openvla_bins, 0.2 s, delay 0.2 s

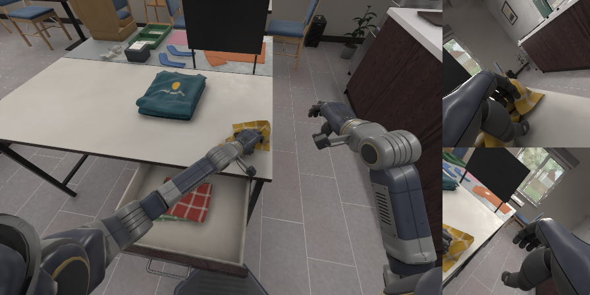R 290 -71 572, -2 17 98, -4 -98 17, 52, tips 15 13 125, 21 81 125, 4 80 125, -13 81 122, -28 83 109. L 144 -6 765, 37 20 91, -57 82 5, 41, tips 15 -19 124, 21 -75 125, 4 -74 125, -12 -76 122, -28 -78 109. Base. Head 5 52. Camera 1430, 0 -61 -79

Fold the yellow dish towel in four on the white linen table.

128 128 128 128 128 128 139 128 128 128 128 128 128 128 128 128 128 128 128 128 128 128 133 124 132 128 128 128 97 129 124 128 128 129 128 128 130 128 128 133 128 128 133 128 128 128 128 128 128
